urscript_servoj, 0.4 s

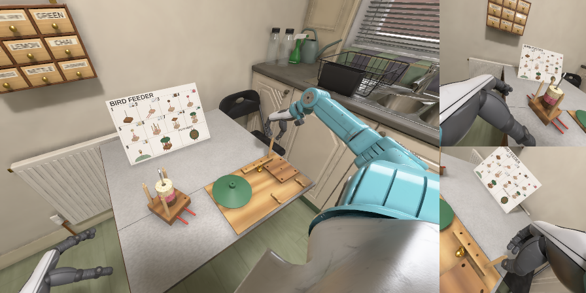R joints -5 64 30 73 80 -65 -32, 403 -656 906, 0 0 -100, 100 1 0, 22, tips 15 28 124, 21 66 126, 4 66 126. L joints 11 18 -22 117 40 -52 46, 453 32 895, 0 -82 -57, -100 0 0, 96, tips 15 12 123, 21 -106 124, 4 -106 125. Torso joints 303. Base. Head -45 41. Camera 130 -59 1368, 54 -54 -65, -70 -71 0
servoj([-0.0831, 1.1218, 0.5190, 1.2760, 1.3889, -1.1281, -0.5557]) # right
rq_move(195) # right
set_thumb([0.015, 0.028, 0.124]) # right
set_index([0.021, 0.066, 0.126]) # right
set_middle([0.004, 0.066, 0.126]) # right
servoj([0.1912, 0.3169, -0.3829, 2.0419, 0.6902, -0.9117, 0.8116]) # left
rq_move(0) # left
set_thumb([0.015, 0.012, 0.123]) # left
set_index([0.021, -0.106, 0.124]) # left
set_middle([0.004, -0.106, 0.125]) # left
set_torso([0.303])
set_base([0.000, 0.000, 0.0000])
set_head([-0.7822, 0.7074])

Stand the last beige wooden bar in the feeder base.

servoj([-0.0516, 1.0612, 0.4585, 1.2258, 1.3714, -1.0571, -0.6141]) # right
rq_move(209) # right
set_thumb([0.015, 0.030, 0.124]) # right
set_index([0.021, 0.063, 0.125]) # right
set_middle([0.004, 0.064, 0.125]) # right
set_head([-0.7804, 0.7081])
